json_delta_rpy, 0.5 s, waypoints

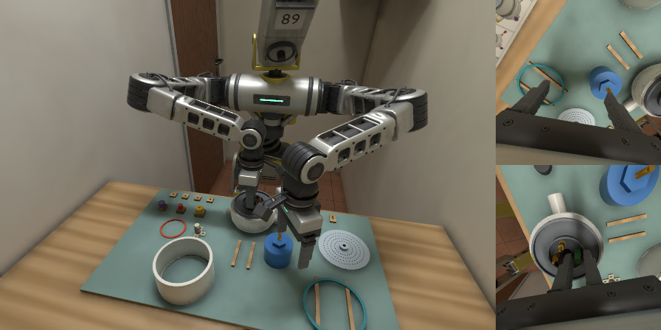R 357 -20 107, 0 0 -100, 100 -1 0, 18. L 523 100 142, 0 0 -100, -87 -48 0, 92. Base. Camera 915 73 583, -83 -15 -53, -19 98 1

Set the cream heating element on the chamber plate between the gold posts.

{"right": {"position": {"x": 5.4, "y": -11.9, "z": 26.7}, "rotation": {"roll": 0.0, "pitch": 0.0, "yaw": -2.2}}, "left": {"position": {"x": 0.0, "y": 0.0, "z": 0.1}, "rotation": {"roll": 0.0, "pitch": -0.1, "yaw": -0.1}}, "base": {"forward": -0.1, "left": -0.1, "turn_left": 0.0}}
